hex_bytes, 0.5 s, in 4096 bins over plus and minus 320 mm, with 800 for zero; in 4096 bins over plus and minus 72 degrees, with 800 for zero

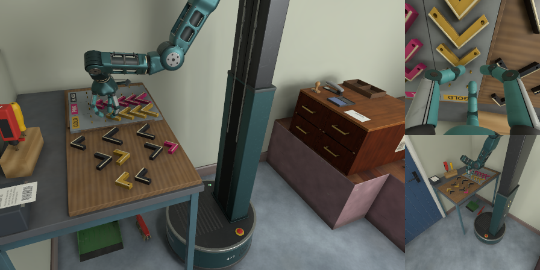R -352 554 974, -2 100 -1, 0 -1 -100, 33, tips 0 -25 153, 22 13 152, -21 12 152. Base. Camera 1487, 4 55 84, 100 -6 0

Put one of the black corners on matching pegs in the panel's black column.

82A8C17DF61761DCBFC65800800800800800800800800800800800800
